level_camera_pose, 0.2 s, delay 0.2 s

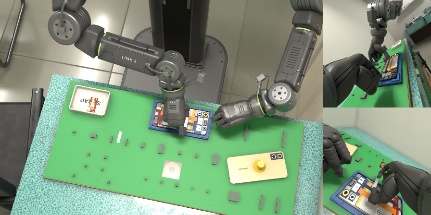R 27 1409 446, 27 96 -5, -18 0 -98, 18, tips 14 18 91, 15 59 92, 6 37 57, -8 35 50, -18 34 45. L 113 1398 458, -51 86 -5, 82 50 26, 0, tips 17 -37 67, 14 -40 104, 5 -36 63, -8 -34 55, -19 -33 50. Base. Camera 1462, -3 94 33, 100 3 0
R507852361527596495482500402018t500500500i500500500m500500500r500500500l500500500 L528850365449586495582550526000t500500500i500500500m500500500r500500500l500500500 B500500500

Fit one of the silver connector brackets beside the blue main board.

R514858364528596495482500402014t500502499i500497499 Ll500500501
